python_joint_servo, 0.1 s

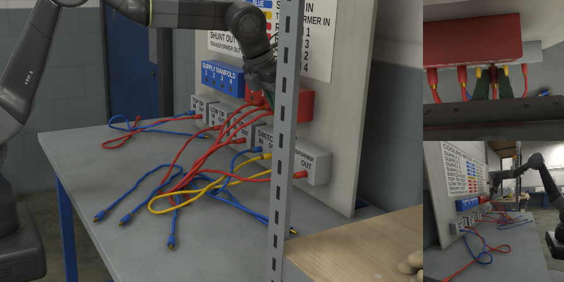R joints 16 39 54 8 62 -18, 702 -226 213, 43 0 -90, 0 -100 0, 13. Torso joints 366. Base. Camera 60 -1128 498, 44 84 -31, 89 -46 1
arm.servo_j([0.282, 0.675, 0.949, 0.136, 1.087, -0.318])
arm.gripper.move(0.013)
torso.move(0.366)
base.move(0.000, 0.000, 0.000)

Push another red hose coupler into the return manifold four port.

arm.servo_j([0.275, 0.700, 0.916, 0.141, 1.061, -0.314])
arm.gripper.move(0.000)
base.move(0.000, 0.000, -0.001)
